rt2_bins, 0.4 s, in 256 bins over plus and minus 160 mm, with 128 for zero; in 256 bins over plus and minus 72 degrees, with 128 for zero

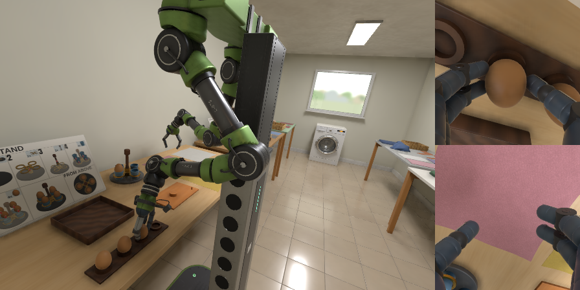R 555 -356 958, 0 0 -100, -86 -51 0, 61, tips 0 -39 145, 12 39 147, -12 38 146. L 148 299 862, 13 5 -99, -38 92 0, 37, tips 0 27 145, 12 -27 146, -12 -27 146. Base. Camera -336 763 1381, 42 -87 -26, -88 -46 11

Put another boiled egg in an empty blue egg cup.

0 128 128 128 128 128 128 131 128 128 128 128 128 128 128 128 128 133 125 145 128 128 125 210 128 128 128 128 128 128 128 128 128 128 128 128
